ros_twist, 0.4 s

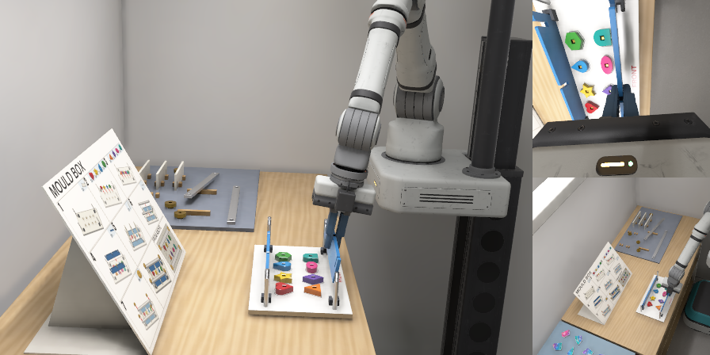R 309 519 83, 15 -1 -99, -99 0 -15, 6. Base. Camera 431 1720 537, 1 -96 -27, -100 -2 4

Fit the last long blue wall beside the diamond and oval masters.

twist: {linear: {x: -0.003, y: -0.001, z: -0.034}, angular: {x: 0.00, y: -0.07, z: 0.00}}
gripper: {position: 0.000}
cmd_vel: {linear: {x: 0.000, y: 0.000}, angular: {z: 0.000}}
